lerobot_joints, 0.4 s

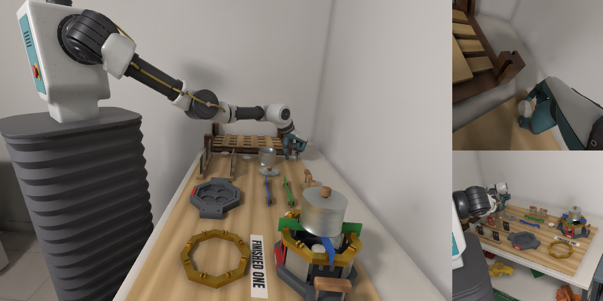R joints 50 16 35 4 -49 10, 654 -437 31, 0 0 -100, 93 -36 0, 19, tips 15 23 124, 15 71 125, 6 44 65, -10 41 58, -21 40 52. Torso joints 423. Base. Camera -212 -863 391, 68 65 -35, 69 -72 1
{"j1.pos": 50.0, "j2.pos": 16.4, "j3.pos": 34.8, "j4.pos": 4.2, "j5.pos": -49.2, "j6.pos": 10.1, "grip.pos": 20, "thumb_x.pos": 15.0, "thumb_y.pos": 23.0, "thumb_z.pos": 124.3, "index_x.pos": 15.2, "index_y.pos": 70.6, "index_z.pos": 125.1, "middle_x.pos": 6.4, "middle_y.pos": 43.8, "middle_z.pos": 64.6, "ring_x.pos": -9.7, "ring_y.pos": 41.1, "ring_z.pos": 57.5, "little_x.pos": -21.5, "little_y.pos": 40.5, "little_z.pos": 52.3, "t1.pos": 423.4, "forward.pos": 0.0, "left.pos": 0.0, "turn_left.pos": 0.0}

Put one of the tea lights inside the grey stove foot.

{"j1.pos": 48.4, "j2.pos": 17.0, "j3.pos": 42.9, "j4.pos": 4.7, "j5.pos": -55.7, "j6.pos": 10.5, "grip.pos": 5, "thumb_x.pos": 15.5, "thumb_y.pos": 34.0, "thumb_z.pos": 122.2, "index_x.pos": 16.3, "index_y.pos": 60.8, "index_z.pos": 123.3, "middle_x.pos": 6.4, "middle_y.pos": 45.0, "middle_z.pos": 62.1, "ring_x.pos": -10.6, "ring_y.pos": 42.3, "ring_z.pos": 56.1, "little_x.pos": -21.5, "little_y.pos": 41.6, "little_z.pos": 51.1, "t1.pos": 423.4, "forward.pos": -0.2, "left.pos": 0.0, "turn_left.pos": 0.0}
